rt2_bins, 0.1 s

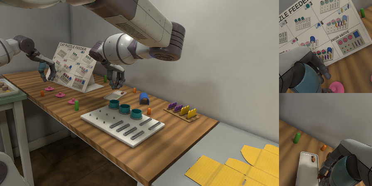R 690 80 87, 3 0 -100, 94 -33 3, 5, tips 21 44 153, 34 70 154, 9 70 154. L 535 495 81, 1 0 -100, -100 -8 -1, 22, tips 21 -37 153, 34 -79 155, 9 -80 155. Base. Camera -222 -571 473, 83 44 -35, 49 -87 8

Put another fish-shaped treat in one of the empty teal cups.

0 112 117 129 128 127 142 255 128 128 128 128 128 128 128 128 128 128 128 128 128 128 128 209 128 128 128 128 128 128 128 128 128 128 128 128
